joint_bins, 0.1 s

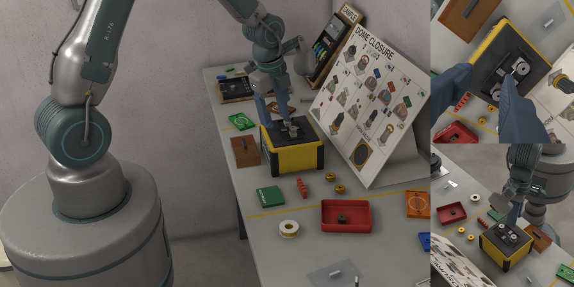R joints -12 27 115 -1 27 91, 546 109 145, 18 3 -98, 96 19 18, 39. Torso joints 252. Camera 40 -938 806, 24 81 -53, 93 -35 -10

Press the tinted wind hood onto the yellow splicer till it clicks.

122 128 130 138 130 88 134 128
